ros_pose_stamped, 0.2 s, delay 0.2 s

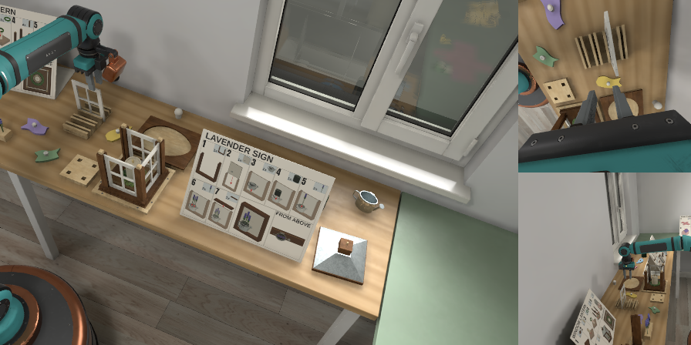R 734 -41 972, 0 -1 -100, 100 -7 0, 30. Base. Camera -259 -740 1953, 65 6 -76, 27 -95 15
pose: {position: {x: 0.7336, y: -0.0406, z: 0.9715}, orientation: {x: 0.732, y: 0.681, z: -0.004, w: 0.001}}
gripper: {position: 0.0298}
base: {forward: 0.0000, left: 0.0000, turn_left: 0.000}

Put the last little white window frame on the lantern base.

pose: {position: {x: 0.7680, y: 0.0230, z: 0.9638}, orientation: {x: 0.732, y: 0.681, z: 0.001, w: 0.000}}
base: {forward: 0.0002, left: 0.0000, turn_left: 0.000}
